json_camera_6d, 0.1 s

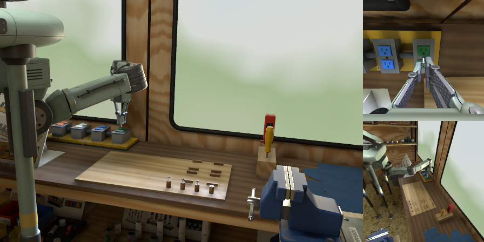R -286 -3 1633, -5 97 24, 97 10 -21, 8. Base. Camera 529, 4 -97 -24
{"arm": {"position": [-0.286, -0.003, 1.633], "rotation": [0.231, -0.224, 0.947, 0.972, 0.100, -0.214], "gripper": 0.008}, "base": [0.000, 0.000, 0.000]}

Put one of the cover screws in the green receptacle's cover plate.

{"arm": {"position": [-0.286, 0.002, 1.635], "rotation": [0.231, -0.224, 0.947, 0.972, 0.100, -0.214], "gripper": 0.000}, "base": [0.000, 0.000, 0.000]}
